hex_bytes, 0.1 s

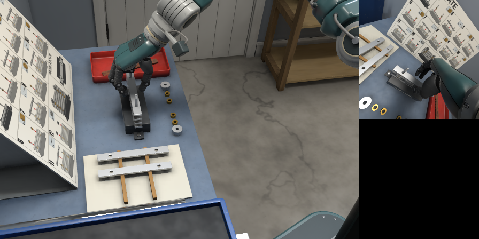R -79 697 781, -1 100 2, -97 0 -24, 27, tips 15 26 124, 24 68 125, 6 68 125, -10 40 66, -21 40 59. Camera 782, 3 72 70, 100 -5 0

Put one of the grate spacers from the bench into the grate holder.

8057FE788800800800B72800800800800800800800800800800800800800800800
